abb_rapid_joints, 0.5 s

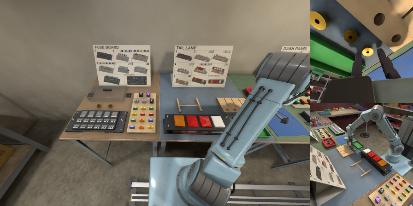R joints 33 36 -26 101 5 57 -135, 383 -400 29, 0 0 -100, 78 -63 0, 35. Torso joints 430. Base. Camera 18 186 575, 66 1 -76, 2 -100 0
MoveAbsJ [33.0,35.9,-26.0,100.7,5.2,56.5,-134.6], vmax, fine, tool0;
g_MoveTo 35.0;
Set_torso [430.3];
Set_base [0.0,0.0,0.0];

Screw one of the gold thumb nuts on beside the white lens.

MoveAbsJ [33.5,37.2,-25.3,100.8,6.4,54.7,-134.4], vmax, fine, tool0;
Set_base [0.0,-0.2,0.0];
